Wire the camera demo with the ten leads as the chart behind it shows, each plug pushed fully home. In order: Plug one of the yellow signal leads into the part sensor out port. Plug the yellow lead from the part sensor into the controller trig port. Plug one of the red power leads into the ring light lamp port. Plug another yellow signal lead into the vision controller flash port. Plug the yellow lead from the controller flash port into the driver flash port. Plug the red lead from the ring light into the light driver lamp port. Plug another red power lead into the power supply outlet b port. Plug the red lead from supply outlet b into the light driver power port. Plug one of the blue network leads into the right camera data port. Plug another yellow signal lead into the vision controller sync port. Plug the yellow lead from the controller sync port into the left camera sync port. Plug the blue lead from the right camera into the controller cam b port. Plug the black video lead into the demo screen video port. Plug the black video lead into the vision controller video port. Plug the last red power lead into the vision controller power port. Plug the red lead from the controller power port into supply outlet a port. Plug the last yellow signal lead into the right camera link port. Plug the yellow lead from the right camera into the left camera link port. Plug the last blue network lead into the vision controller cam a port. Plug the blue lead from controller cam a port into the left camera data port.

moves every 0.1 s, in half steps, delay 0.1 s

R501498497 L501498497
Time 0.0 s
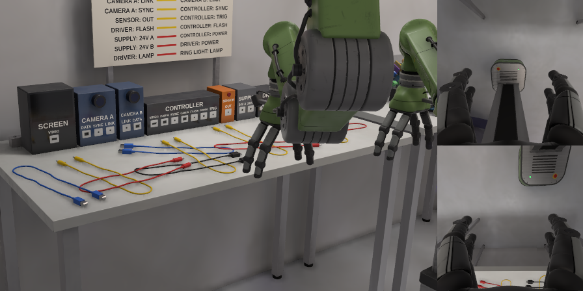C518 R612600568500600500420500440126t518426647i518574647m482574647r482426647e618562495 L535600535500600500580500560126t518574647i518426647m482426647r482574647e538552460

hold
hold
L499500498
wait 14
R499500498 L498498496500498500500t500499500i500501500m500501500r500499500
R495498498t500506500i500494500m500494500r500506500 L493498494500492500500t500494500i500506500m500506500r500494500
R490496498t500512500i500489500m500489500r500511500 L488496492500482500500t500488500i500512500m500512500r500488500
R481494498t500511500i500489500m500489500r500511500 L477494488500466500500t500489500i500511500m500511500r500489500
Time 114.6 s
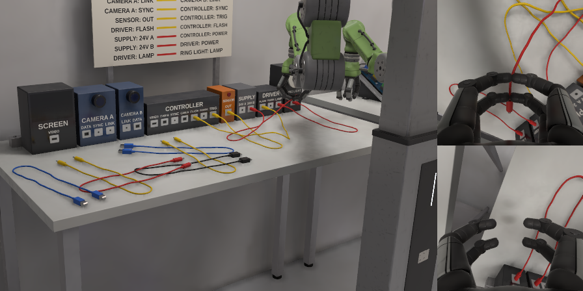C518 R625619776499600500452500412041t518472631i518528630m482528631r482472631e642575703 L567610730500600499403500525000t518508631i518495631m482492630r482508630e568571655

L499526589504426500500
L499536589504428500500
L497544585504434500500
L496550579504440500500
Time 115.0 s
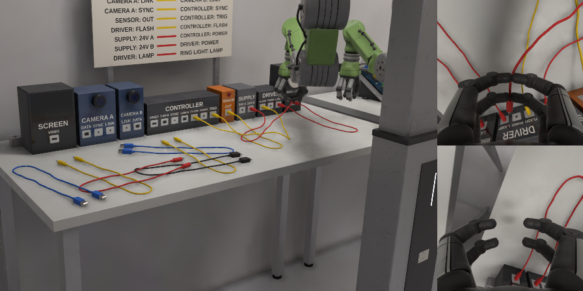C518 R625619776499600500452500412041t518472631i518528630m482528631r482472631e642575703 L567616750499600498404499471000t518508631i518495631m482492630r482508630e568571674

L491548568506454499500
L487542552506470499500
L485532535506484499500
L487522524
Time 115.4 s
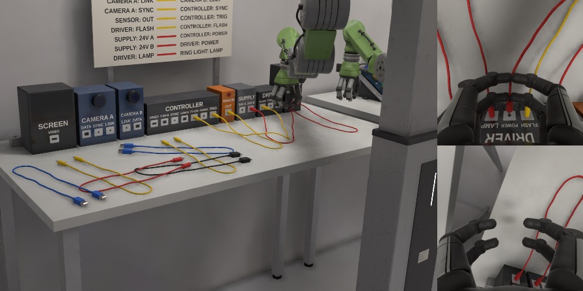C518 R625619776499600500452500412041t518472631i518528630m482528631r482472631e642575703 L564626764499600498418499443000t518508631i518495631m482492630r482508630e567570687

L491514513504500500500
L494506505
Lt500490494i500514491m500512493r500488493
L499500498t500493496i500510494m500508496r500492496
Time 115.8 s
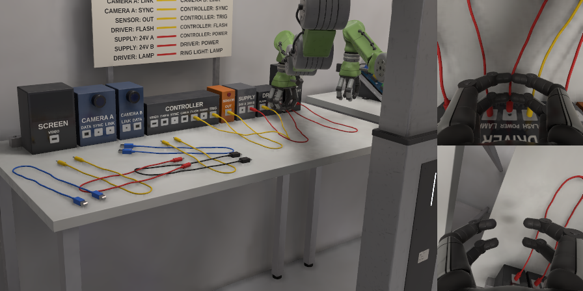C518 R625619776499600500452499412041t518472631i518528630m482528631r482472631e642575703 L563629768499600500419500442000t518508631i518495631m482492630r482508630e566568690

Lt500494497i500509495m500506497r500494497
hold
Lm500507496r500493496
hold
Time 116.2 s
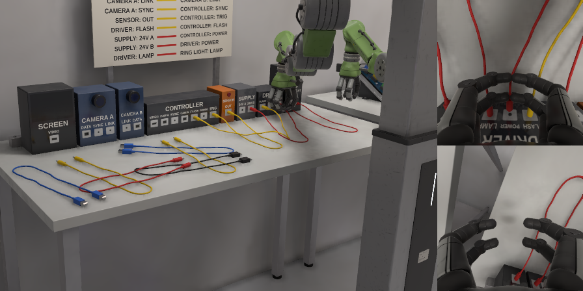C518 R625619776499600500452499412041t518472631i518528630m482528631r482472631e642575703 L562629768499600501418500442000t518509632i518495632m482492630r482508631e566569690

L498498496
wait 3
L498498496
L497496499
L495496503
L494498505
L492500506
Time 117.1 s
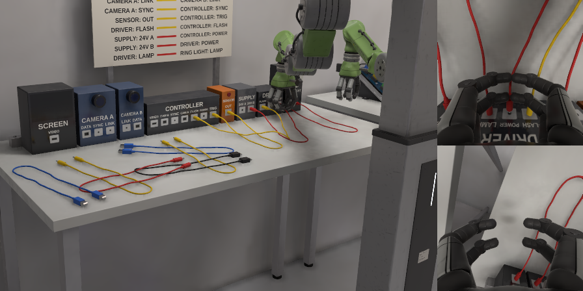C518 R625619776499600500452499412041t518472631i518528630m482528631r482472631e642575703 L562629768499600501418500442000t518509632i518495632m482492630r482508631e565568690

L492500506
L493496508503500501500t500493496i500510494m500508496
L492496510t500494497i500508495m500506497r500494497
L488496512t500494496i500509494m500507496r500493496
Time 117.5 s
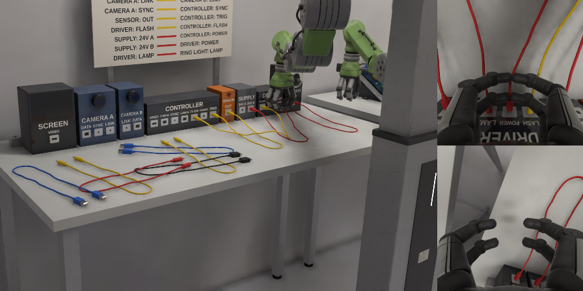C518 R625618776499600500452499412041t518472631i518528630m482528631r482472631e642575703 L561629769499600501418500442000t518509632i518495632m482492630r482508631e565566692

L486492513t500493496i500510494m500508496
L486492513t500493495i500511493m500509495r500491495
Lt500492495r500490494
L495496504i500512492m500510494
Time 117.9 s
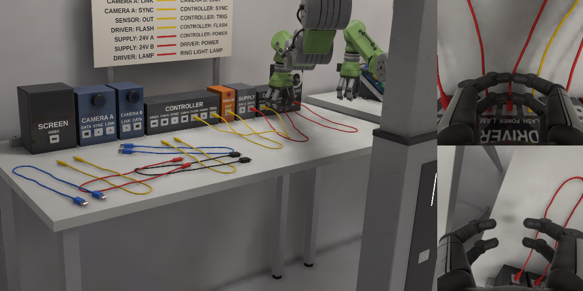C518 R625618775499600500452500412041t518472631i518528630m482528631r482472631e642575703 L560629771499600501418500442000t518509632i518495632m482492631r482509631e564565693

L497496499t500491494i500513491m500511493r500489493
L500498496i500514491m500512493r500488493
L501498493t500490493i500515490m500513492r500487492
Lr500487491
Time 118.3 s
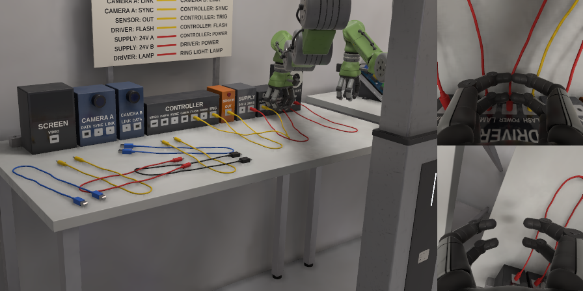C518 R625619776499600500452499412041t518472631i518528630m482528631r482472631e642575703 L560629771499600501418500442000t518509631i518495632m482492631r482508631e564566693

L502498495r500487492
Lt500493496i500510494m500509495r500492495
Lt500494496i500509494m500507496r500493496
hold
Lt500499497i500502496m500501497r500499497
Lt500510500i500488499m500490500r500511500
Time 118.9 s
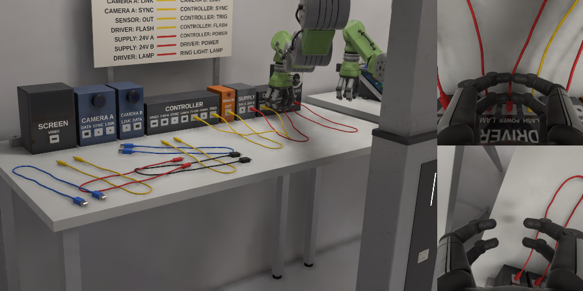C518 R624619776499600500452499412041t518472631i518528630m482528631r482472631e642575703 L560629771499600501418500442000t518509631i518495632m482491631r482508631e565566692

Lt500518500i500478499m500482500r500518500
Lt500518502i500478500m500482501r500518501
Li500486500m500485501r500515501
Lt500504500m500493500r500507500
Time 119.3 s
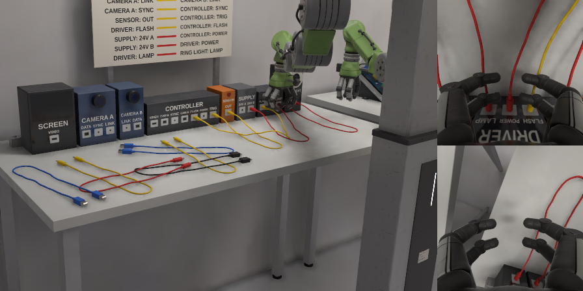C518 R625619776499600500452499412041t518472631i518528630m482528631r482472631e642575703 L560629770499600501418500442036t518527632i518475630m482476630r482525630e565566692

Li500499500m500495500r500504500
Lt500499498
Lt500499499m500497501
Lr500502501
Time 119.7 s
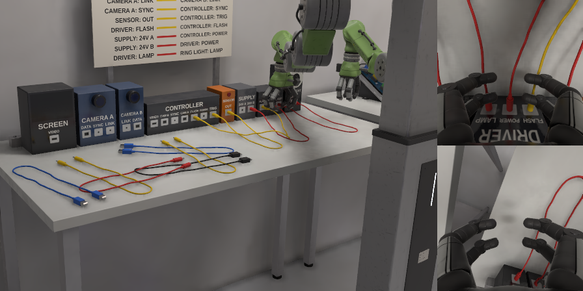C518 R625619776499600500452499412041t518472631i518528630m482528631r482472631e642575703 L560629770499600501418500442040t518528630i518472630m482471630r482528630e565566692

hold
L500500496m500499501
L502498495
L503496492m500499501r500502501
L504490489m500500501r500501501
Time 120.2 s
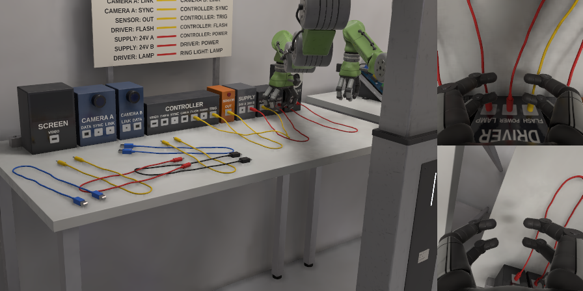C518 R625619776499600500452499412041t518472631i518528630m482528631r482472631e642575703 L560629770499600501418500442040t518528631i518472630m482470631r482529630e565567692

L505482487m500501500r500499500
L507474477499502498500m500502500
L507472464497504499500
L503476439497508499500r500499500
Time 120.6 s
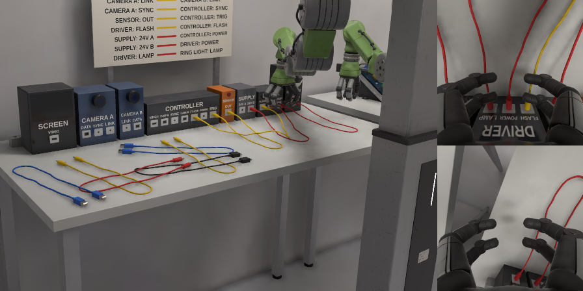C518 R625619776499600500452499412041t518472631i518528630m482528631r482472631e642575703 L562625766500600501418500443040t518528631i518472630m482471631r482529631e565568689

L497482418497514499500
L490490401497518499500
L488492393498520501500
L488494391498522501500
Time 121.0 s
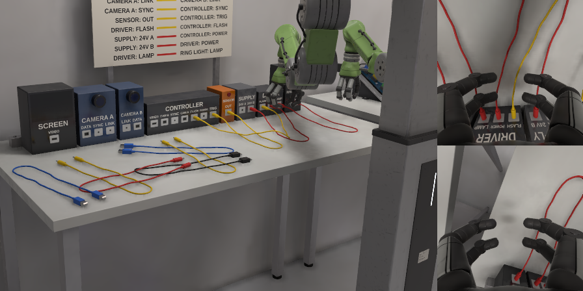C518 R625619776499600500452499412041t518472631i518528630m482528631r482472631e642575703 L561621749500600501412501452040t518528631i518472630m482472631r482528631e565576675

L488496391496522500500
Re499502503 L488496391496522500500e499500408
L486496392496522502500
L488496391498522501500
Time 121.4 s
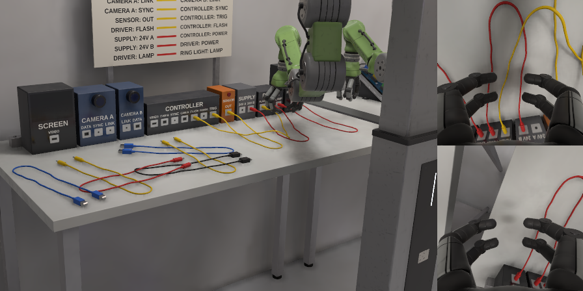C518 R624618776499600499452499412041t518472631i518528630m482528631r482472631e642575703 L559620725500600502405500468040t518528631i518472630m482472631r482528631e565581654

L488496391497522499500
L486494392496522500500
L486496392496522502500
L487496394496522502500
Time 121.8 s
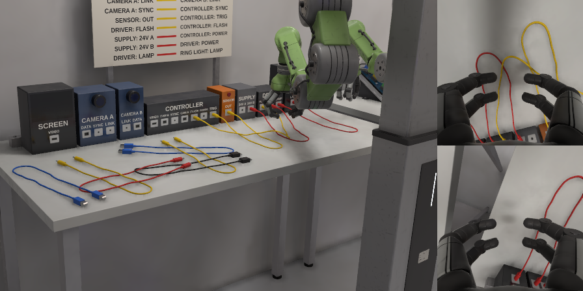C518 R625619776499600500452499412041t518472631i518528630m482528631r482472631e642575703 L556619702500600502401500483040t518528631i518472630m482472631r482528631e567581632

L488496393496522500500
L488498393497522499500
L488500398498520501500
L491506414496514502500e527502428
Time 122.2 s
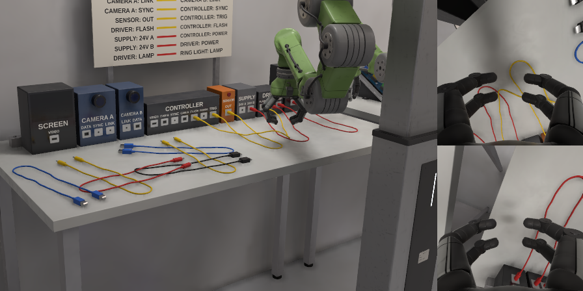C518 R624619776499600500452499412041t518472631i518528630m482528631r482472631e642575703 L554618679501600502400501500040t518528631i518472630m482472631r482528631e571579610

L492514431496510502500e525516449
L494516454e517514466
L496512473e511506480
L500508487e505502491
